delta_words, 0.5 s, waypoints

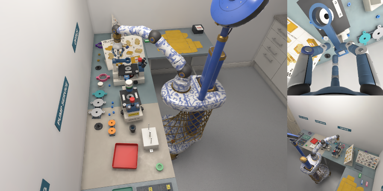R -221 998 1351, -4 100 -1, -78 -4 -62, 32, tips 0 -22 147, 19 11 147, -24 14 147. Base. Camera 2093, 0 75 66, 100 0 0

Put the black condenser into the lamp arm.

R left 38 up 2 near 13 ccw 1 tipright 2 close 25t500508500i493496500m510493500 B500500500
